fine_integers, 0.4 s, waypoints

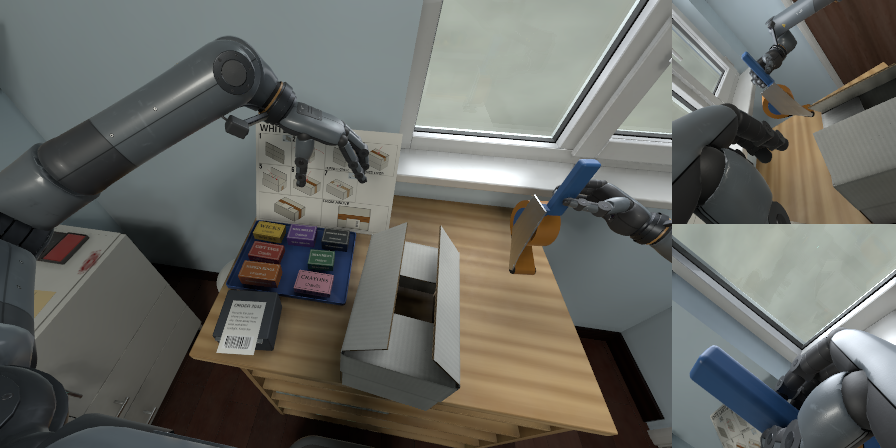R 630 -386 280, -7 100 0, 100 7 1, 16, tips 17 29 123, 25 61 125, 6 61 124, -14 60 120. L 528 86 351, 2 -14 -99, -20 97 -14, 95, tips 17 9 123, 29 -102 125, 6 -103 125, -18 -102 121. Base. Camera 129 12 672, 66 11 -74, 16 -99 0
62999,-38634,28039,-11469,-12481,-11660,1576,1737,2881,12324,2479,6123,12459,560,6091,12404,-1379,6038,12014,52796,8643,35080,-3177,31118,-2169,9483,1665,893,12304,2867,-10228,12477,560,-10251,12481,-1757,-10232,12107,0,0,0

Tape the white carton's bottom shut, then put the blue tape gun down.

62891,-38670,28935,-11454,-12501,-11675,98,2109,6116,11007,2377,4289,11737,560,5046,11944,-1397,5753,11928,52681,8716,35879,-3176,31111,-2176,9476,1692,848,12311,2825,-10228,12486,560,-10234,12412,-1739,-10252,12103,-22,0,3
